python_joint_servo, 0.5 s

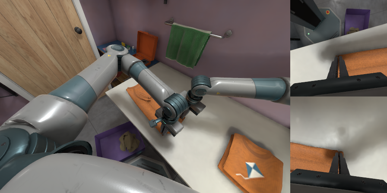R joints 90 32 -103 122 -98 79 128, 481 -107 26, 0 0 -100, -59 -81 0, 4. L joints 87 10 -102 132 79 -83 87, 345 -14 26, 0 0 -100, 59 81 0, 7. Torso joints 628. Base. Head 18 50. Camera 129 23 569, 61 20 -77, 31 -95 0
right.servo_j([1.569, 0.550, -1.801, 2.134, -1.705, 1.378, 2.228])
right.gripper.move(0.004)
left.servo_j([1.518, 0.173, -1.781, 2.306, 1.382, -1.449, 1.521])
left.gripper.move(0.007)
torso.move(0.628)
base.move(0.000, 0.000, 0.000)
head.move(0.312, 0.874)

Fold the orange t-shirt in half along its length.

right.servo_j([1.575, 0.595, -1.802, 2.074, -1.685, 1.368, 2.015])
left.servo_j([1.508, 0.113, -1.756, 2.199, 1.402, -1.451, 1.578])
left.gripper.move(0.005)
